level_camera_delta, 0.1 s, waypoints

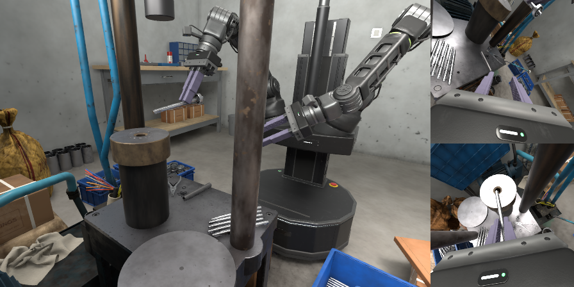R -86 88 694, -39 86 -33, -63 2 77, 11. L 159 210 726, -82 51 27, -3 -52 86, 46. Camera 432, 0 31 95, 100 -2 0

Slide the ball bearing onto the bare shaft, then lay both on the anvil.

R449518457498498504489 L500500501499500500500
